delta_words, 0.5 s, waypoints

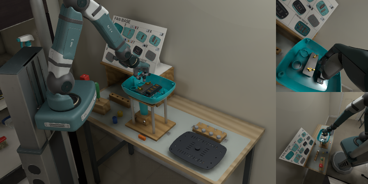R -42 889 1488, 0 100 0, 77 0 63, 0, tips 21 44 90, 16 57 127, 6 44 75. Base. Camera 1194, -4 54 84, 100 7 0

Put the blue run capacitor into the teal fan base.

R right 0 tipaway 0 open 69t494444533i499549496m500500500 B500500500
